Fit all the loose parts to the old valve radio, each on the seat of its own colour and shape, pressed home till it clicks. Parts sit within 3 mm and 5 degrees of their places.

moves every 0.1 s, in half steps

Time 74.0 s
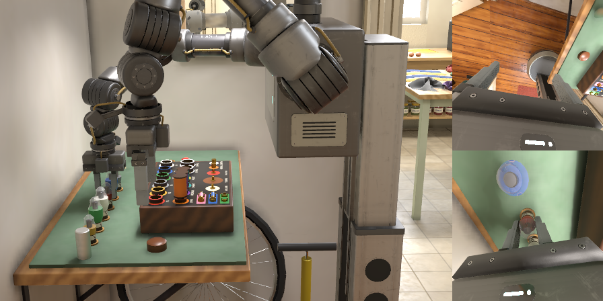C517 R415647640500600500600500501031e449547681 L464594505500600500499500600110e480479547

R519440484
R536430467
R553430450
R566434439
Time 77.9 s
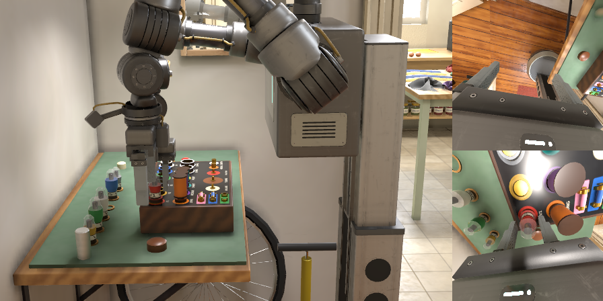C517 R454630605500600500600500501044e448533658 L464594505500600500499500600110e480479547

R502498501
hold
hold
hold
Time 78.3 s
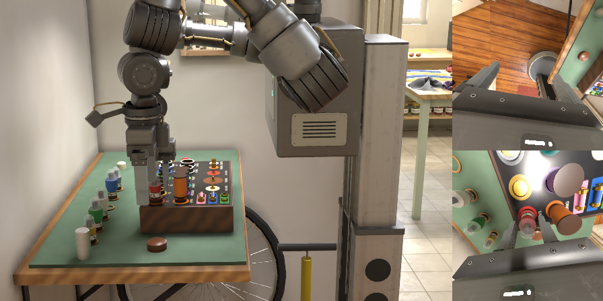C517 R454630605500600500600500501044e448533659 L464594505500600500499500600110e479479547

R500480500
R500458500
R501434498
R495422496500500500508
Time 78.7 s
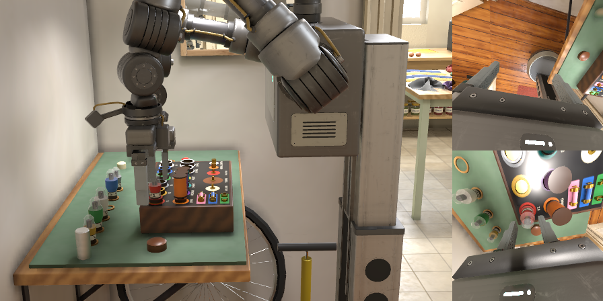C517 R454620604500600500600500501044e449527660 L464594505500600500499500600110e479479547

R478430490
R457452477
R432488464
R414516455502500501500
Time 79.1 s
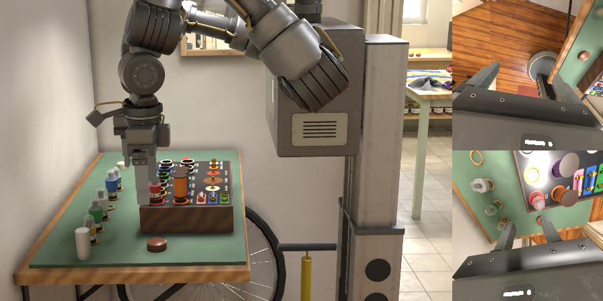C517 R444613599500600500600500501052e450521657 L464594505500600500499500600110e479479547

R405538451
R404548449
R409556453
R414560455
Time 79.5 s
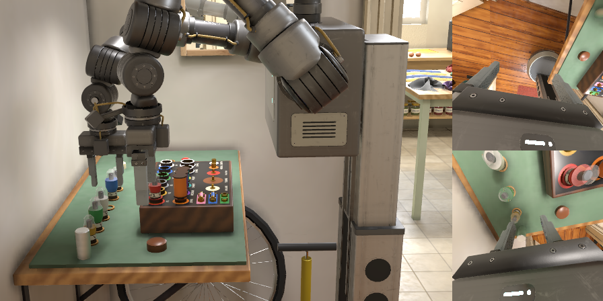C517 R425622589501600500600499501052e450529643 L464594505500600500499500600110e479479547

R429562462
R447560471
R468550484
R487536495
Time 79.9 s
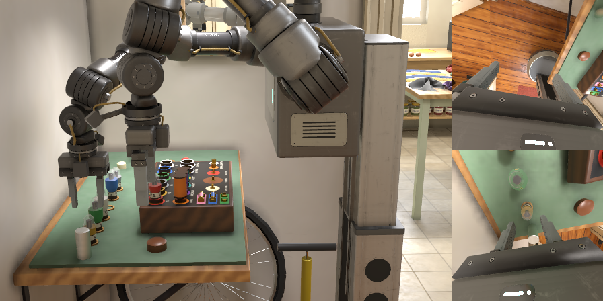C517 R416633584501600500600499501052e452540629 L464594505500600500499500600110e479479547

R498520499
R502508501
hold
hold
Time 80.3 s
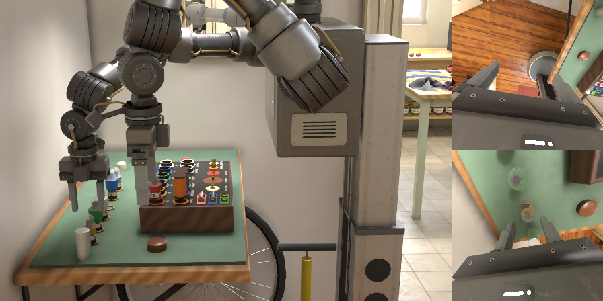C517 R416635584500600500600500501052e452541629 L464594505500600500499500600110e479479547

hold
R499520502
R499542502
R501560503
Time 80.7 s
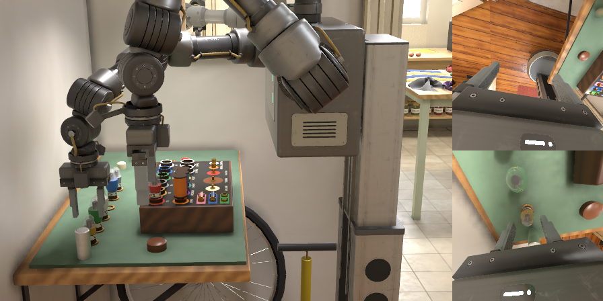C517 R416640584500600500600500501052e452544628 L464594505500600500499500600110e479479547

R500560500499500502500
R500548500
R500530500
R500514500e501520498
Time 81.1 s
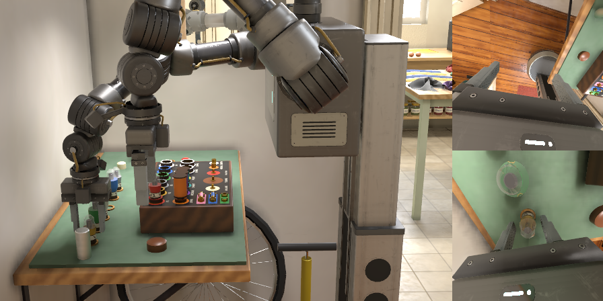C517 R416649584499600500600501501052e453551627 L464594505500600500499500600110e479479547

hold
hold
R499498502500500500469
hold
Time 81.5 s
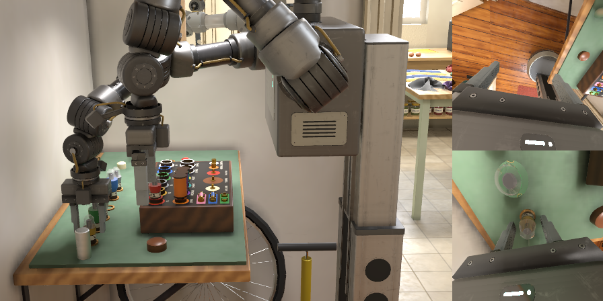C517 R416649585500600500600500501049e453553627 L464594505500600500499500600110e479478547

hold
R500500500
hold
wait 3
R500484500
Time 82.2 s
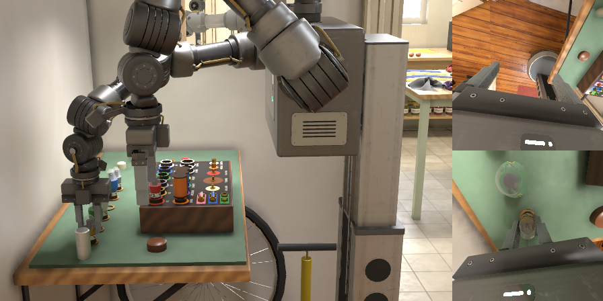C517 R416649585500600500600500501031e453553627 L464594505500600500499500600110e479478547

R504464501
R514438514
R531424527
R544418542
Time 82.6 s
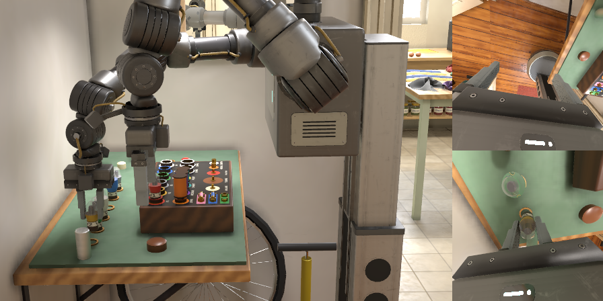C517 R418638587499600500600501501031e450544634 L464594505500600500499500600110e479478547

R557424552
R565432559
R568436562
R568442562e504442581
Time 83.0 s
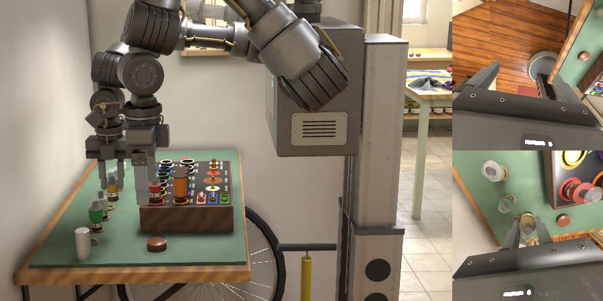C517 R431624598498600500600502501031e448532653 L464594505500600500499500600110e479478547

R571448566e512434571
R575456567e514446571
R577466568e512464569
R568488562e508486563
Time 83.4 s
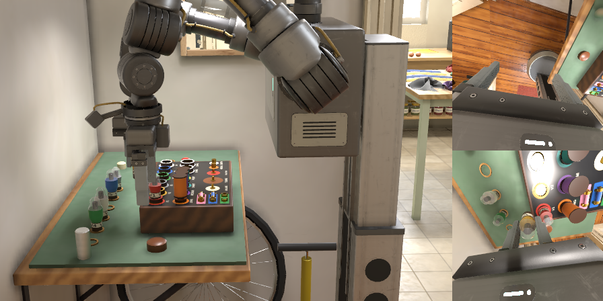C517 R445615611498600500600502501031e450521667 L464594505500600500499500600110e479479547

R556510551501502496500e504502546
R540536536
R525550520501500498500
R512546509
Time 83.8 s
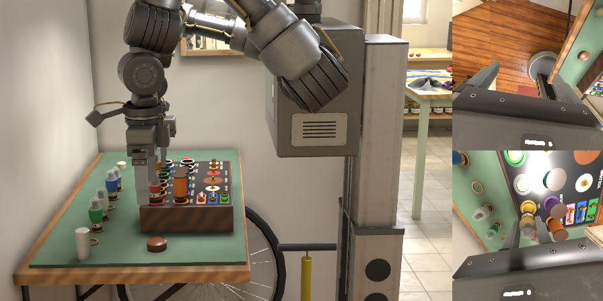C517 R454620619500600500600500501031e450525674 L464594505500600500499500600110e479479547

R505532504
R500514500
R500504500
R500500500
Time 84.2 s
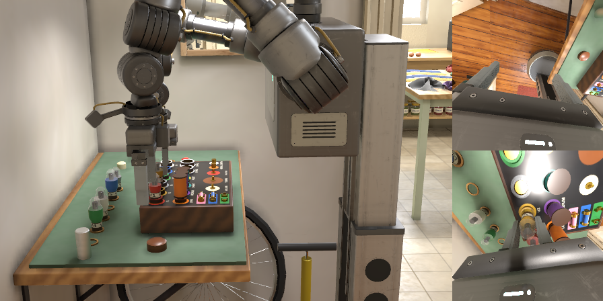C517 R454624620500600500600500501031e449528674 L464594505500600500499500600110e479479547

hold
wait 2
R500502500
R501508503
R501512503
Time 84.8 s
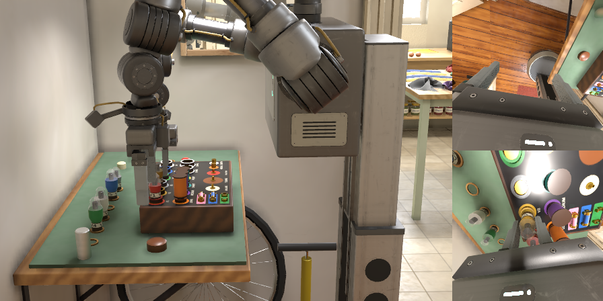C517 R454625620500600500600500501031e449529674 L464594505500600500499500600110e479479547

R499514502
R500514500
R500516500
R500514500
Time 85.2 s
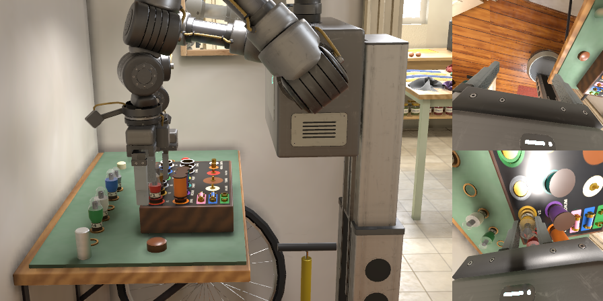C517 R454628620500600500600500501031e449531674 L464594505500600500499500600110e479479547

R500514500
R502514501
R502518501
R500522500
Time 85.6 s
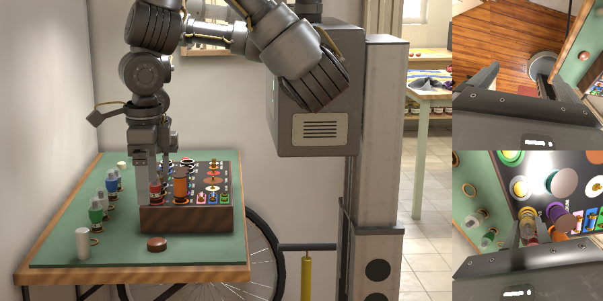C517 R454629620499600500600501501031e449532674 L464594505500600500499500600110e479479547

R500524500
hold
hold
hold
R498502499
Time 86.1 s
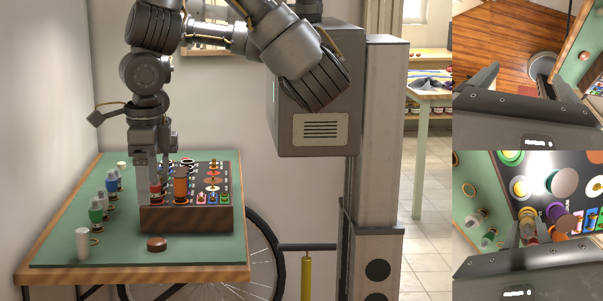C517 R454629620499600500600501501031e448533674 L464594505500600500499500600110e479479547

R500502500501500498513
R502502501
hold
hold
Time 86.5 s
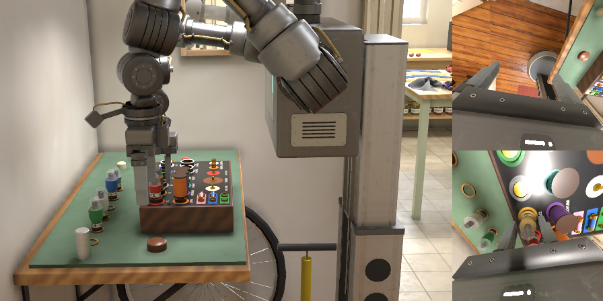C517 R454630620500600500600500501044e448533673 L463594505500600500499500600110e480479547

hold
hold
hold
R500480500
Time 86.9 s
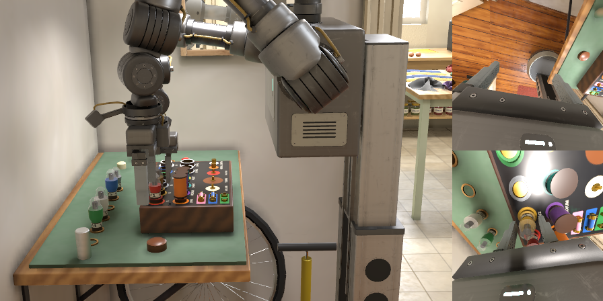C517 R454630620500600500600500501044e448533673 L464594505500600500499500600110e480479547

R500456500
R499430502
R499418508500500500509
R492422531
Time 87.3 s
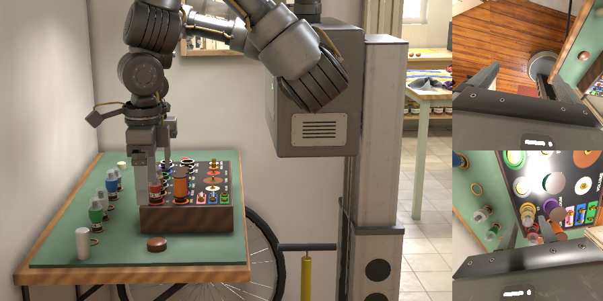C517 R454617621500600500600500501046e451523676 L464594505500600500499500600110e479479547

R484440558
R478466588
R472486607e536488601
R471502617e541502607
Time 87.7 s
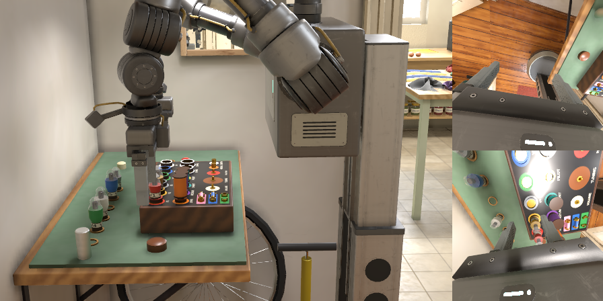C517 R450609636500600500600500501053e457518693 L464594505500600500499500600110e479479547

R469510616e542514599
R469516615500500500500e545520596
R469516615e548520589
R469516615e549518579
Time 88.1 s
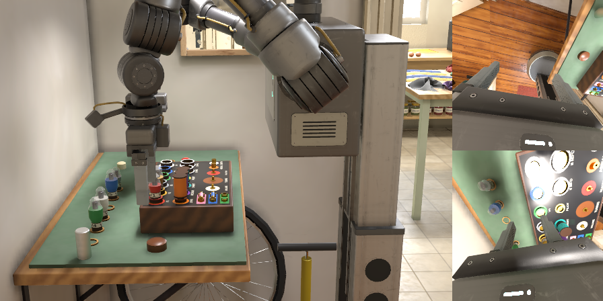C517 R444611660500600499600500501053e466521712 L464594505500600500499500600110e479479547

R471518617
R471518617
R469516616
R469516615
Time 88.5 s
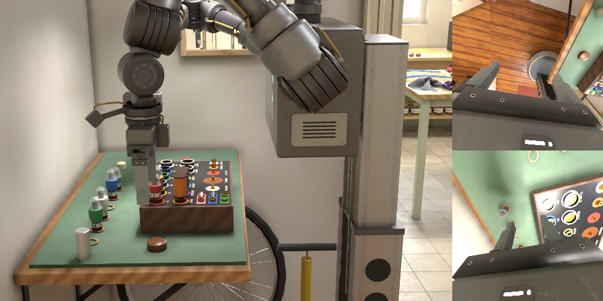C517 R438615684500600499600500501053e476525726 L464594505500600500499500600110e480479547

R469516616
R469516615e531510531
R469518615
R470518613
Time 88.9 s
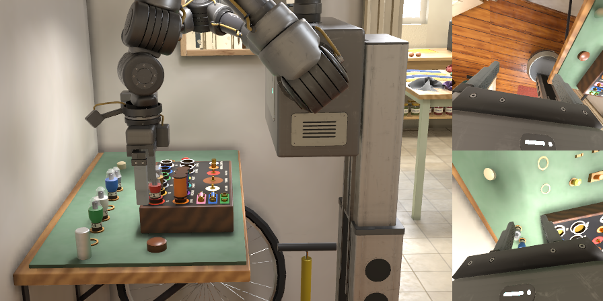C517 R431618707501600499600499501053e483528733 L464594505500600500499500600110e479478547

R469520615
R468522612
R469526615
R469530610
